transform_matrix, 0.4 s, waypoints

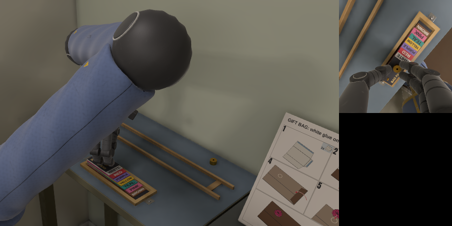R 495 -42 58, 1 0 -100, -68 -73 0, 18, tips 0 -21 177, 15 19 178, -15 20 178. Base. Camera 90 -1007 775, 46 74 -48, 86 -51 4
matrix: 0.733 -0.680 0.009 0.495 -0.680 -0.733 -0.004 -0.042 0.009 -0.003 -1.000 0.058; gripper: 0.018; thumb: 0.000 -0.021 0.177; index: 0.015 0.019 0.178; middle: -0.015 0.020 0.178
base: 0.000 0.000 0.000

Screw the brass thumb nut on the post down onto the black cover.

matrix: 0.999 0.052 0.010 0.493 0.052 -0.999 -0.005 -0.039 0.010 0.005 -1.000 0.057; index: 0.015 0.019 0.179
